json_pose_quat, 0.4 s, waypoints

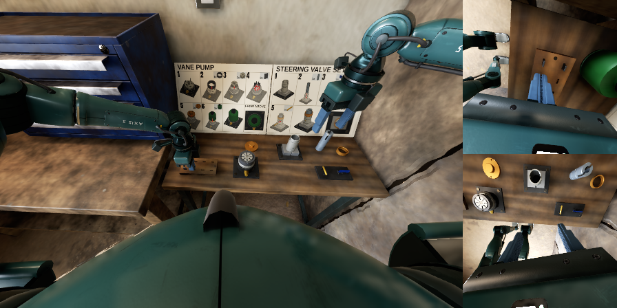R 430 -294 244, -1 1 -100, 21 -98 -1, 70. L 453 134 36, -1 0 -100, 100 -9 -1, 2. Base. Head -3 51. Camera 105 -3 530, 63 -3 -78, -5 -100 0
{"right": {"position": [0.430, -0.294, 0.244], "rotation": [0.006, -0.994, -0.106, 0.003], "gripper": 0.070}, "left": {"position": [0.453, 0.134, 0.036], "rotation": [0.003, -0.739, -0.673, 0.003], "gripper": 0.002}, "base": [0.000, 0.000, 0.000], "head": [-0.046, 0.887]}

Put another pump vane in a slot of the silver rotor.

{"left": {"position": [0.451, 0.104, 0.076], "rotation": [0.003, -0.815, -0.580, 0.002], "gripper": 0.000}, "base": [-0.001, 0.000, 0.000]}
